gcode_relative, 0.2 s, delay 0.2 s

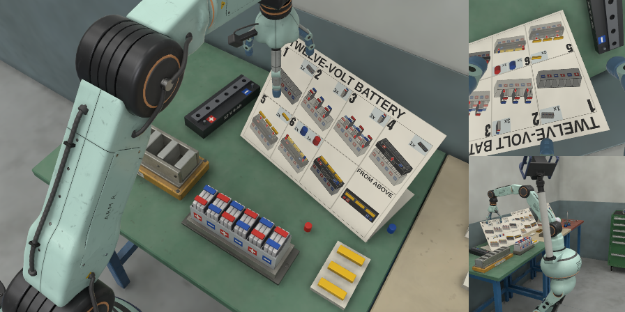R 597 1 281, 15 -4 -99, 86 49 11, 135, tips 0 -76 147, 65 38 147, -66 38 147. Base. Camera -59 -336 938, 49 34 -80, 57 -82 1

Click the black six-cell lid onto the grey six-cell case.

G91 G1 X8.2 Y52.4 Z-9.4 A-0.3 B3.0 C14.8 S136.3
